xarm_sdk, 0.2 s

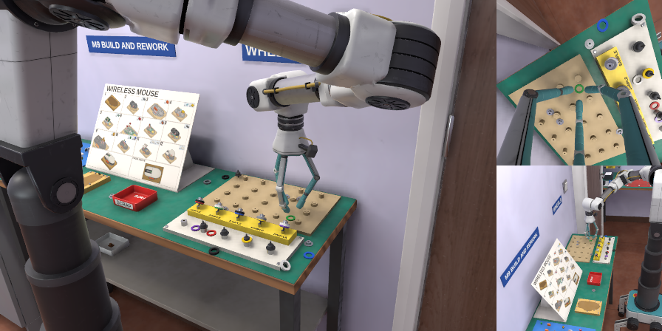R 493 -180 48, 0 0 -100, -58 82 0, 27, tips 0 -20 199, 17 10 200, -17 10 200. Camera -268 -622 545, 73 55 -40, 58 -81 -5
arm.set_servo_cartesian([492.5, -179.8, 48.3, 179.9, -0.1, -144.8])
arm.set_gripper_position(129)
arm.move_thumb(0.0, -20.1, 199.4)
arm.move_index(16.9, 10.0, 199.6)
arm.move_middle(-16.7, 9.8, 199.8)

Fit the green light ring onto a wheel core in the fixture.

arm.set_servo_cartesian([492.1, -180.5, 42.1, 179.9, -0.1, -144.9])
arm.move_thumb(0.0, -20.2, 199.4)
arm.move_index(17.0, 9.9, 199.6)
arm.move_middle(-16.9, 9.8, 199.7)
